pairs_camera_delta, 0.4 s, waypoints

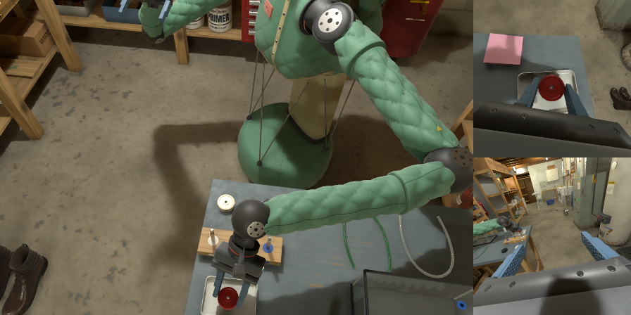R -275 -414 1040, -20 89 -41, -98 -18 8, 110. L -19 327 842, -25 92 30, -92 -33 24, 49. Camera 1742, 0 -57 -82

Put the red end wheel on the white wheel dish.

R: position x=+0 y=+0 z=+0 rotation rx=-0.1 ry=+0.0 rz=+0.0 | L: position x=-1 y=+11 z=+14 grip=-10
